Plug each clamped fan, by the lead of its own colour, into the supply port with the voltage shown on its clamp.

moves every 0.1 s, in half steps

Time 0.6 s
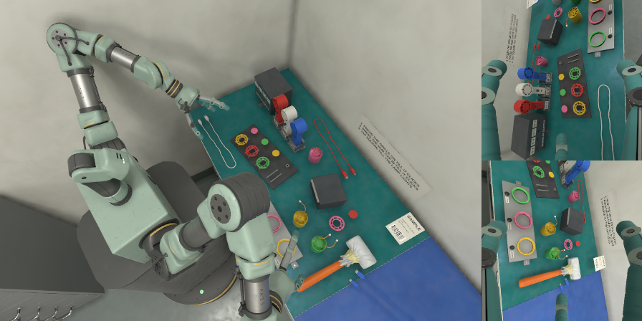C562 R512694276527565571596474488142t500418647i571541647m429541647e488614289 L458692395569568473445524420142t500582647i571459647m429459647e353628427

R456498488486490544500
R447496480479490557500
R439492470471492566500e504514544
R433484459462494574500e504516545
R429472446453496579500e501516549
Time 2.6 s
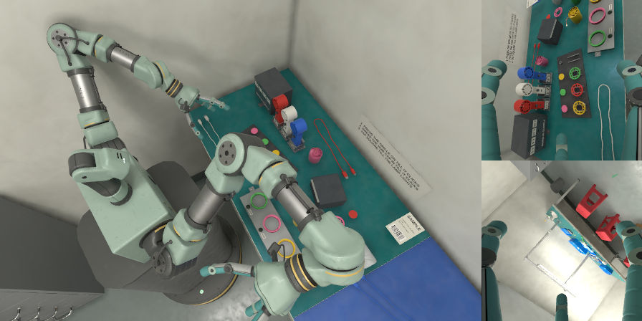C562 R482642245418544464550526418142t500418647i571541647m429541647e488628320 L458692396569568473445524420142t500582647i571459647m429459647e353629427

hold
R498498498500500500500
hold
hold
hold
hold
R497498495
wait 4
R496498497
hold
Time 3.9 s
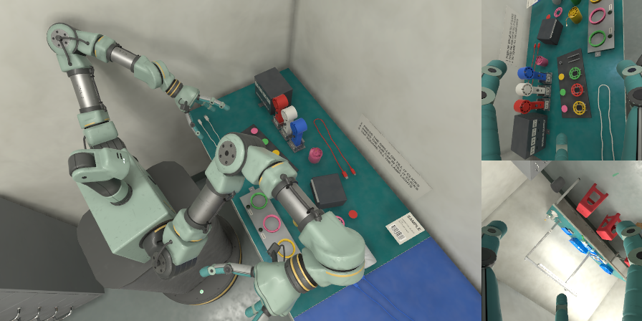C562 R482642244418544464550526417142t500418647i571541647m429541647e488628320 L458692396569568473445524420142t500582647i571459647m429459647e353628427

R493496495500502500500
R489496492500504500500e513508498
R485494491500508502500e519512495
R482492488502510502500e523516494
R480488490501512504500e526518491
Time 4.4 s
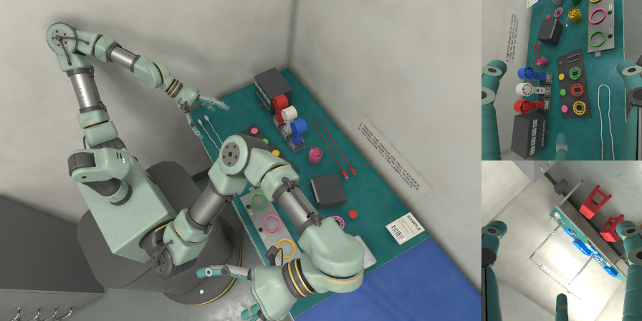C562 R479641243416543467547526415142t500418647i571541647m429541647e490629319 L458692396569568473445524420142t500582647i571459647m429459647e353628427

R474484489501514504500e530522489
R469482490499514504500e535524488
R465480491499516504500e538528485
R462476495499518504500e540532483
R460474498499522506500e545536478
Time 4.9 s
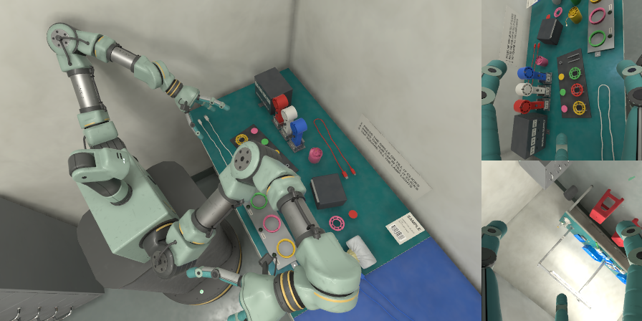C562 R474637242412541476537527411142t500418647i571541647m429541647e497633316 L458692396569568473445524420142t500582647i571459647m429459647e353628427

R456470504497524506500e547538476
R455468510495524505500e550542475
R454464518493526503500e550546473
R454462528493526503500e552552471
R454462540491528502500e551554469
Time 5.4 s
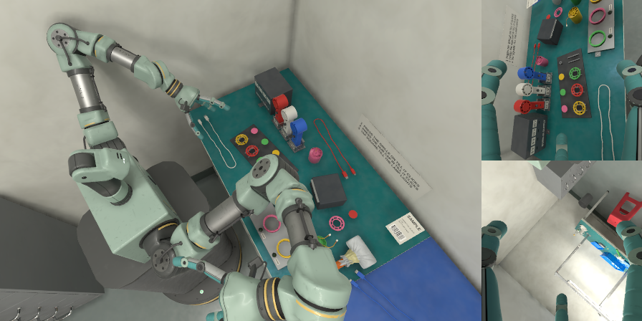C562 R464630246408538492519525405142t500418647i571541647m429541647e506641311 L458692396569568473445524420142t500582647i571459647m429459647e353628427

R456462551489528504500e551558467
R461464564487528504500e549562465
R467466575485528503500e550568463
R473470589483526503500e549570458
R481476600479526502500e545572456
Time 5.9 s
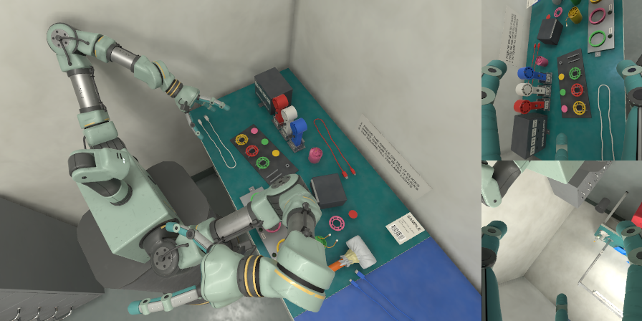C562 R457623261407536506500515401142t500418647i571541647m429541647e516653304 L458692396569568473445524420142t500582647i571459647m429459647e353628427

R489484610477524502500e544576451
R500496618475524501500e540576451
R509508624473522503500e537576446
R518522630471522503500e533580445
R528536632469520504500e528576440
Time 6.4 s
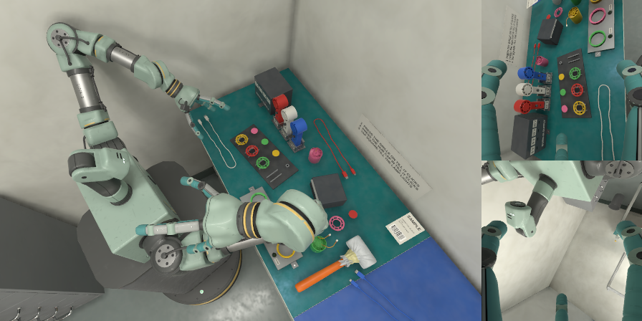C562 R458624287408537513484496401142t500418647i571541647m429541647e524667294 L458692396569568473445524420142t500582647i571459647m429459647e353628427

R536552633468518506500e524578439
R544570631468516506500e520578437
R548586633472516507500e515576440
R553600638479518504500e510566445
R553608649488522498500e506548456
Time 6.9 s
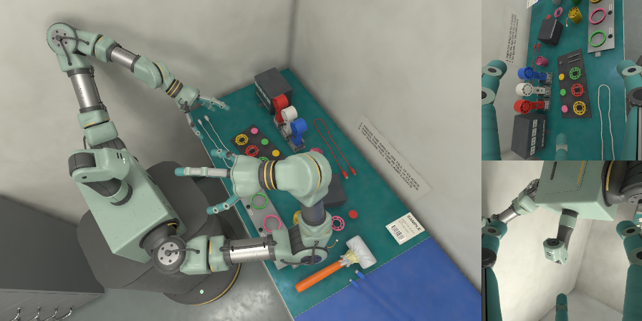C562 R467638312408536515475477406142t500418647i571541647m429541647e528683282 L458692396569568473445524420142t500582647i571459647m429459647e353628427

R552610656496526487500e503526474
R549606658503528474500e500498492 Le504502503
R548602654505526464500e499476508
R552598644504524456500e497462518
R557596629501522451500e496456524
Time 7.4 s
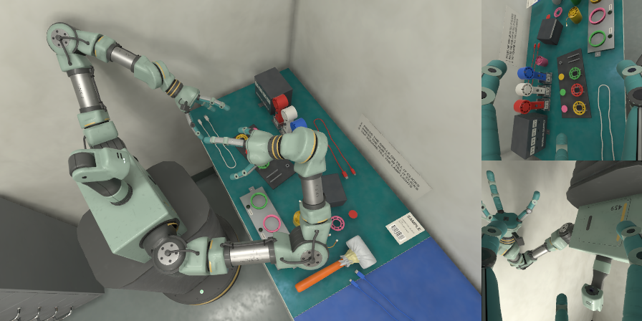C562 R479663347420552531455483412142t500418647i571541647m429541647e528683280 L458692396569568473445524420142t500582647i571459647m429459647e353628427

R564596612500518447500e494452521
R572598595498516447500e494456521
R578596580496512444500e493454517
R584592563496510444500e493458517
R588586549494506446500e491458513
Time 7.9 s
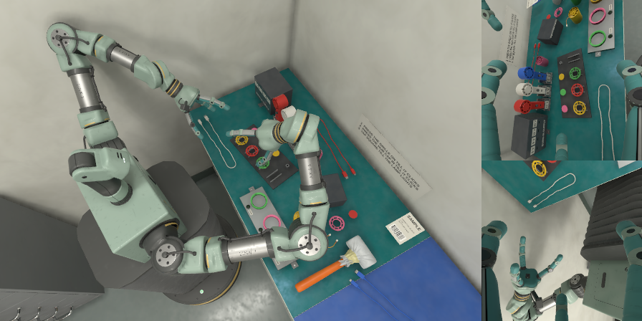C562 R495684365448578535444500417142t500418647i571541647m429541647e527675284 L458692396569568473445524420142t500582647i571459647m429459647e353628427

R591580534492504448500
R591572523489502449500
R589564513489502451500
R585556504488500455500
R582546497487500459500e493472507
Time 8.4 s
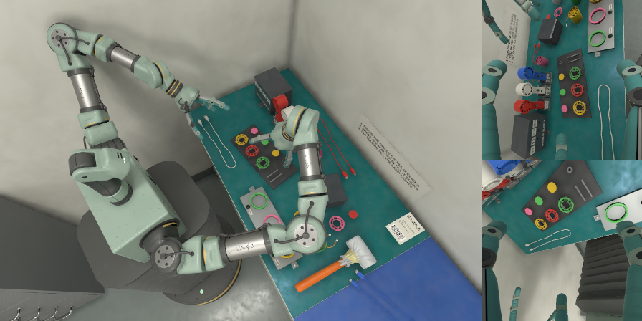C562 R515699369477593529446513417142t500418647i571541647m429541647e525669286 L458692396569568473445524420142t500582647i571459647m429459647e353628427

R577538492489498463500
R569530489488498467500
R561524487489498471500
R551518487490498476500
R541514487492498480500
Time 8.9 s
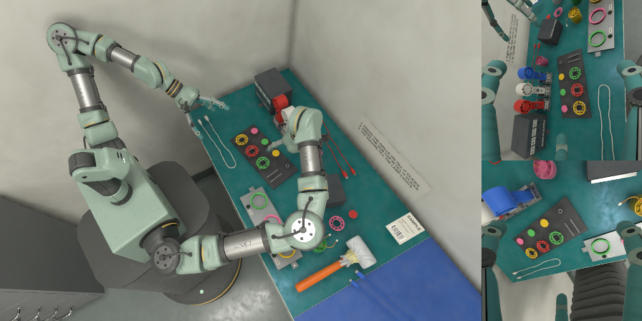C562 R529705367497598521450517415142t500418647i571541647m429541647e524664286 L458692396569568473445524420142t500582647i571459647m429459647e353628427

R532508490493498484500
R522506492
R511502494497500493500
R503500496
hold
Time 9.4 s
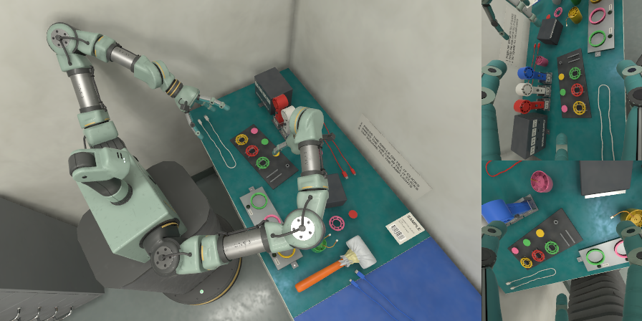C562 R533707366503598519452518414142t500418647i571541647m429541647e524663286 L458692396569568473445524420142t500582647i571459647m429459647e353628427

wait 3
R498496500
hold
hold
R498496498
hold
hold
B500500502
B499499508
B498498518
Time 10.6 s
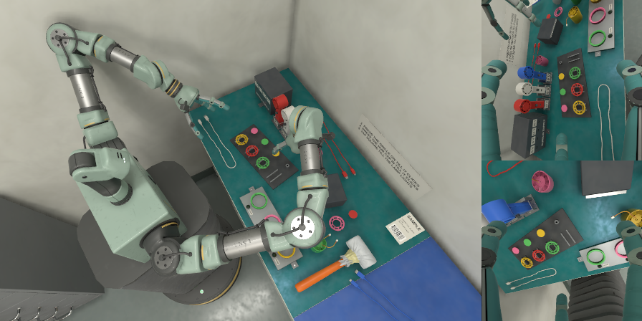C562 R533707367503598519452518414142t500418647i571541647m429541647e524663287 L458692396569568474446524420142t500582647i571459647m429459647e352628427

B497497528
B496496538
B494495546
B493495554
B493494562
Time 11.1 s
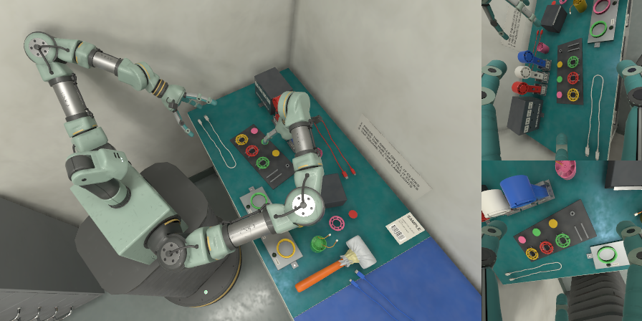C562 R523707383500598519464518408142t500418647i571541647m429541647e526663302 L445692401572568484457524413142t500582647i571459647m429459647e336628417

B493493569
B492492575
B491492579
B491491583
B491491585
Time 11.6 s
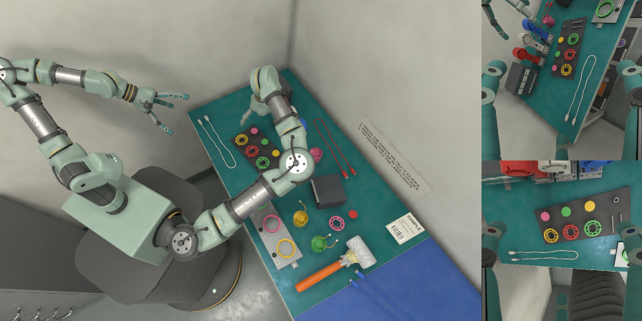C562 R500707408495598518490518402142t500418647i571541647m429541647e523663331 L419692405573568503482524405142t500582647i571459647m429459647e310628392

B490491587
B490491587
B490490587
B491491584
B491491581
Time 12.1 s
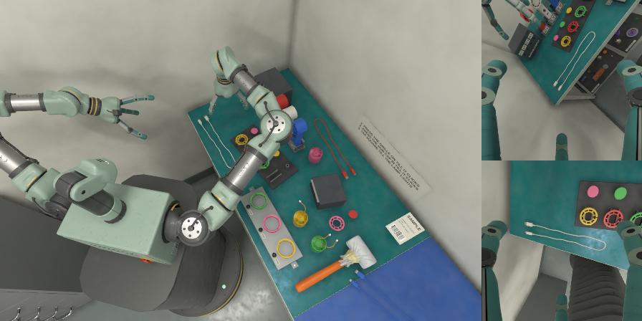C562 R465707428490598516520518404142t500418647i571541647m429541647e511663362 L389692401569568525511524404142t500582647i571459647m429459647e289628355

B492492577
B492492572
B493493565
B493494558
B494495550
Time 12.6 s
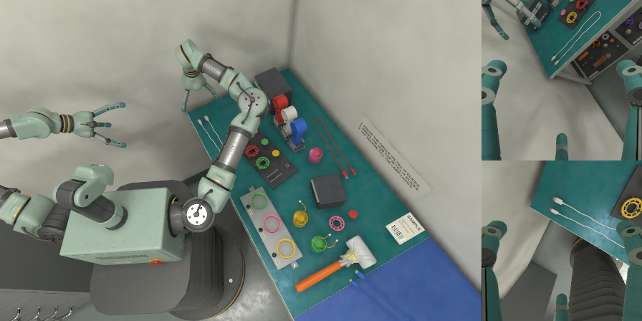C562 R436707436487598513541518411142t500418647i571541647m429541647e494663384 L369692392562568540533524409142t500582647i571459647m429459647e282628323

B495496541
B497497532
B498498523
B499499513
hold
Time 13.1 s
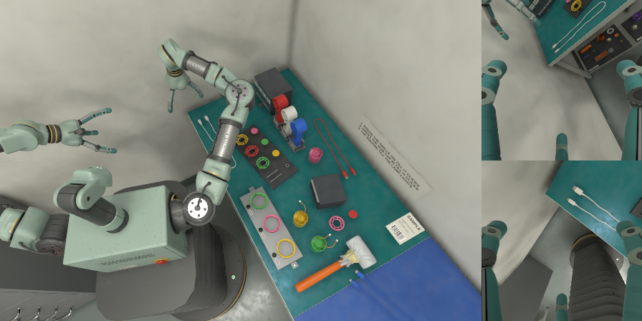C562 R420707438485598512552518417142t500418647i571541647m429541647e486663392 L358692386556568548544524414142t500582647i571459647m429459647e281628309

hold
hold
R509518508498500498500t500507500i494496500m506496500 L509498508495492495500t500492500i493504500m507504500e507498518
R516542521497502495500t500512500i490494500m510494500 L514498521490482488500t500488500i489506500m511506500e515492529
R527576538493504493500t500511500i490494500m510494500 L524498537485472481500t500489500i490506500m510506500e529484542
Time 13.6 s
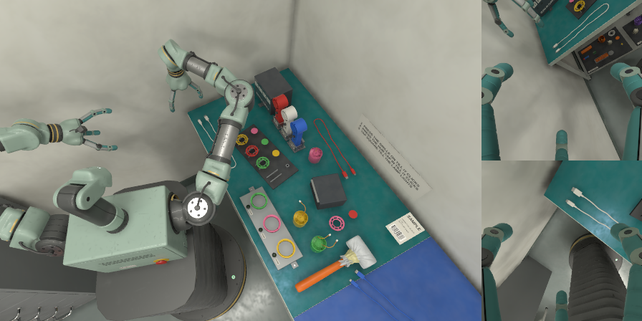C562 R421710440487599511552516416129t500427647i563536647m437536647e485664392 L360692388556567549550520415129t500573647i563464647m437464647e282628310

R537598552490504490500t500509499i491495499m509495499 L529496550480464476500t500491500i491505500m509505500e541476551
R548614558488506488500t500506500i491495500m509495500 L536498560477458471500t500494500i490506500m510506500e552470559
R554620559488506486500t500505500i490495500m510495500 L536498566473454468500t500495500i490506500m510506500e561468563
R555614553490506486500t500506500i490494500m510494500 L532498565475456469500t500495500i491505500m509505500e564470559
R552602547492504488500t500507500i490494500m510494500 L528498558477460471500t500493500i490506500m510506500e559476554
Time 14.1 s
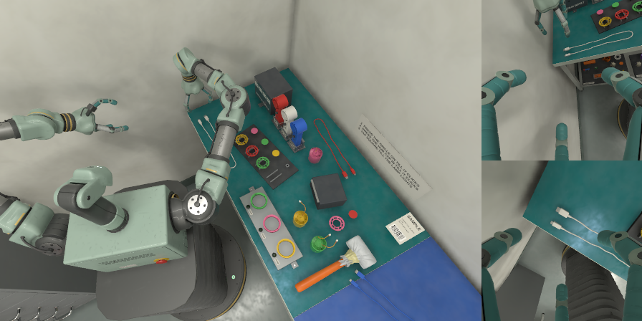C562 R431734452496600503550504413101t500437647i549528647m451528647e481674396 L366692401554565553574494433102t500563647i549472647m451472647e292621320

R544580537494504491500t500508500i490494500m510494500 L522500547482468476500t500492500i490506500m510506500e546486545
R532560526495504493500t500508500i490494500m510494500 L516500534487476483500t500492500i490506500m510506500e532494537
R520534514t500508500i490494500m510494500 L508498520494484491500t500492500i490506500m510506500e520500524
Rt500508500i490494500m510494500 L502498509497492495500t500492500i490506500m510506500e507502516
Rt500509500i489494500m511494500 Lt500491500i489506500m511506500
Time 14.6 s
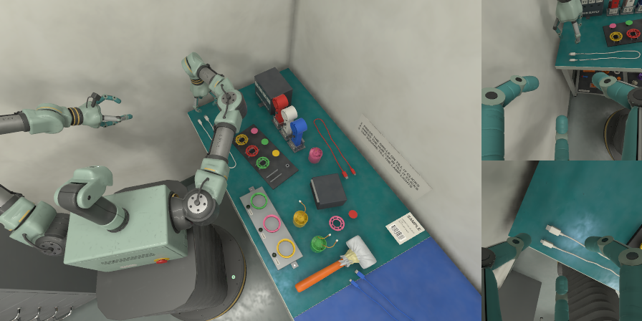C562 R437744456500600500548500412071t500450647i535520647m465520647e477681398 L368692407553564556581482445070t500550647i535480647m465480647e299619326

Rt500511500i489494500m511494500 Lt500490500i489506500m511506500
Rt500512500i489494500m511494500 L501498496t500488500i489506500m511506500
R498498498t500512500i491495500m509495500 Lt500488500i489507500m511506500
Rt500512500i495497500m505497500 Lt500487500i489506500m511506500
R498500498t500512500i496498500m504498500 Lt500487499i494503499m505503499
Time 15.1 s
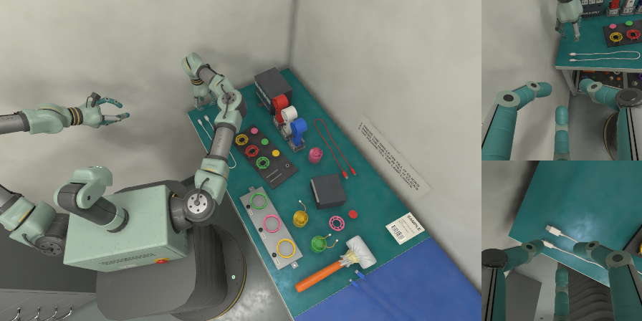C562 R437744456500600500548500412039t500468647i522513647m478513647e477681398 L368692407553564556581482445035t500532647i519489647m481489647e299619326

R494516501500498500500t500503499i495497498m505497498 Lt500487499i495503499m505503499
R489538504t500513495i482489491m518489491 Lt500490499i499501499m501501499
R482562507500496500500t500503499i498499499m502499499 Lt500494497i488507495m512507495
R478578510500494500500t500513496i488493494m512493494 Lt500499500i499501500m501501500
R480580510t500497502i509506504m491506504 Lt500495498i494504497m506504497
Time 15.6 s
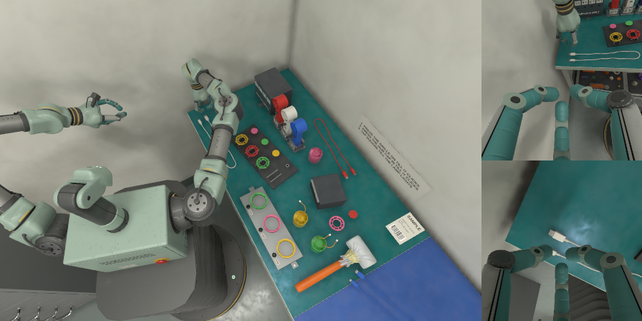C562 R434754458500600499550500413013t500480644i511506642m489506642e474686399 L368692407553564556581482445016t500521645i512493645m488493645e299618326

R482574507502496500500t500498502 Lt500483493i483510488m517510488
R491564502 Lt500498502i504498502m497498502
R494556499 Lt500499500i497501499m503502499
R498548498i502501501m498501501 Lt500507505i509493506m491493506
R500542498 Lt500504502
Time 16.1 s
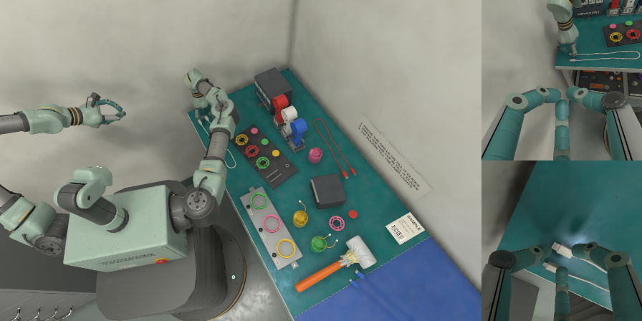C562 R432767459500600500551500414031t500476646i520512646m480512646e469695400 L368692407553564556581482445011t500516646i510494645m489494645e300618326

R500528498 Li507496503
hold
hold
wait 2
R501498496
R501500496
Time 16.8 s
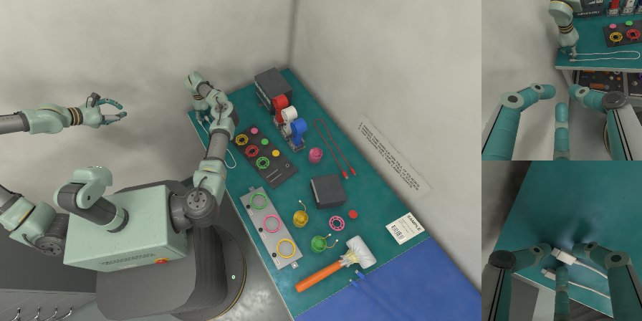C562 R432770459500600500551500414031t500476646i520512647m480512647e468697400 L368692407553564556581482445020t500518647i516491646m485491647e299618326

R501504496
R501504496
R501506496
R501504496
R501504496
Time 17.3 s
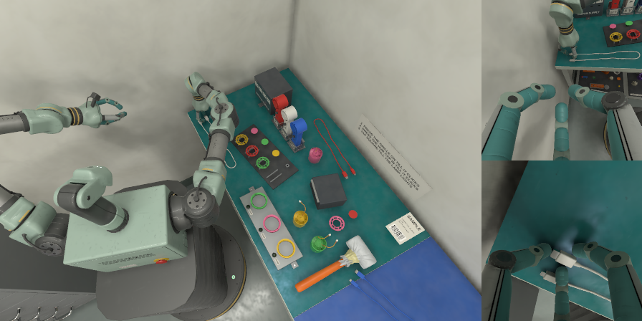C562 R432772459500600500551500414031t500476646i520512647m480512647e468698400 L368692407553564556581482445020t500518647i516491646m485491647e299618326

R500504498
R500496498
R498496498
hold
hold
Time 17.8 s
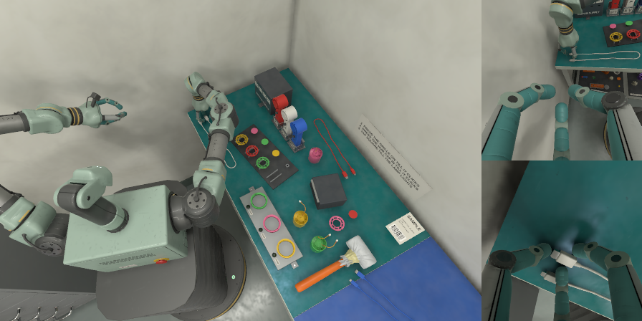C562 R432772459500600500551500414031t500476646i520512647m480512647e468698400 L368692407553564556581482445020t500518647i516491646m485491647e299619326

Ri500499500
hold
R501498496500498500500t500504500i496497500m504497500
hold
R499500496500498498500t500504500i495498500m505497500
R499498496t500504500i495497500m505497500
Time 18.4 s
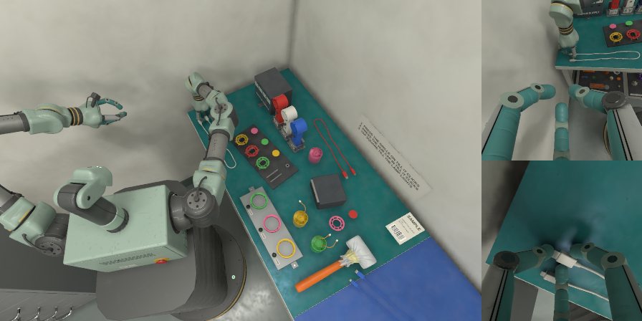C562 R432772459500600500552500414023t500480646i517510647m484509647e468698400 L368692407553564556581482445020t500518647i516491646m485491647e299618326

Rt500504500i495497500m505497500
Rt500504501i495497500m505497500
Rt500501500i498499499m502499499
Rt500504498i493496496m506496496
Rt500507496i489494494m510494494
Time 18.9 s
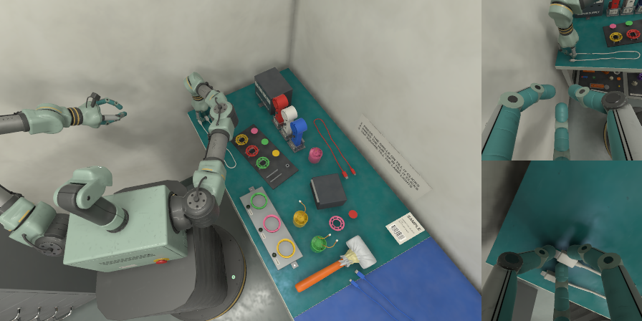C562 R432772459500600500552500415016t500483646i514508647m486507647e468698400 L368692407553564556581482445020t500518647i516491646m485491647e299619326

hold
Rm510496495
Rm510496495
R501494496 L504498501498498498500
R501486496 L507496503499498494500
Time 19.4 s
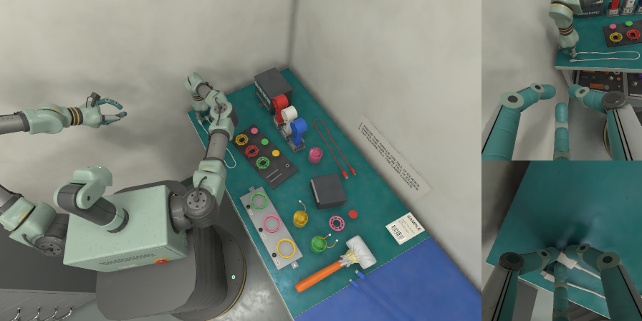C562 R432772459500600500552500415012t500487645i514506646m486506646e468698400 L369692407553564556581481445020t500518647i516491646m485491647e299619326

R501474496 L515496509496496487500
R500462498 L520494512495494483500
R500444498 L525492517494492478500
R500426498500502500500 L530492522493490474500
R500404498502512502500i490498495m510498495 L536492527492488468500
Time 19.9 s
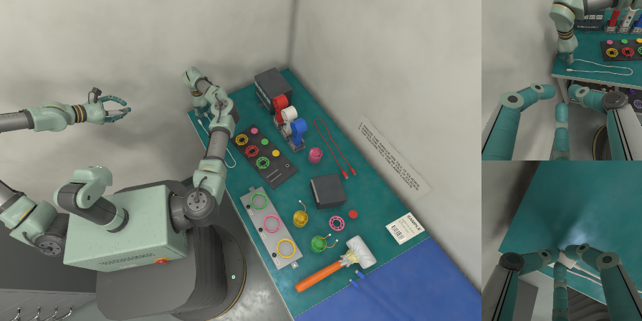C562 R432762459500600500551500414012t500488644i514505646m486505646e469693400 L373691411558559556581468450020t500518647i516491646m485491647e300620330

R500388498505524505500 L541490532491486464500
R500378500508542510500 L544490535489486461500
R500376502512558510500m510498496 L546488535487484459500
R499376504514568513500 L548488536488484457500
R497378504514572513500 L550488536488484455500
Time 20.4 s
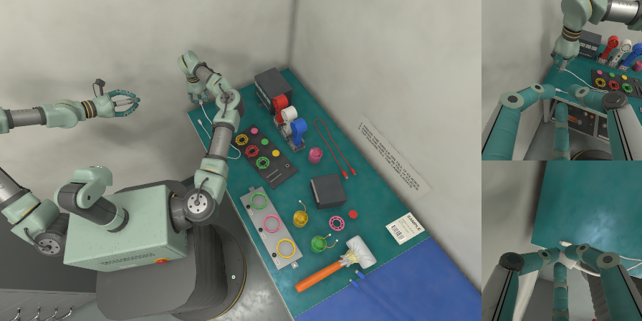C562 R431741460496600507525508403012t500488644i514505646m486505646e475680398 L382689418566547558574445461020t500518647i516491646m485491647e302624338

R499378504513572515500 L550490538490484455500
R497380504513572515500 L548488538488484457500
R497380504515572515500m511498495 L548488538488484457500
R497378504516572513500 L548488538488482457500
R497378504516572513500 L550490536488482457500
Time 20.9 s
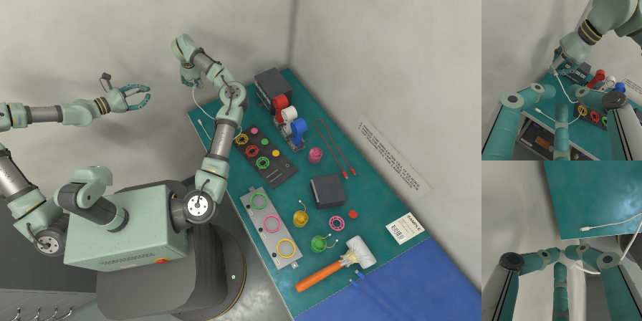C562 R431714462493597522468519407012t500488644i514505646m486506646e480669395 L393686427571529564555420476020t500518647i516491646m485491647e307629348

R495380503514572513500 L550488538488482457500
R493390503514568513500i489499495 L550490538490484457500
R495400503512560512500 L551492540491486462500
R496418501510550510500m511498495 L551498544492488468500
R498436502507538507500 L554502547495492475500
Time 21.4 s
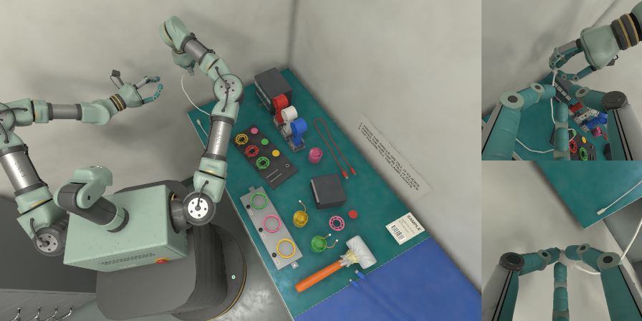C562 R430693464496594533430521432012t500488644i514506646m486506646e477658393 L403685437570515569533406487020t500518647i516491646m485491647e315636359

R498460500505524505500 L554508549497494483500e552538549
R500478498 L552512549
Rm511499495 L546512545499498496500
L539510540
Rt500501500 L531508532
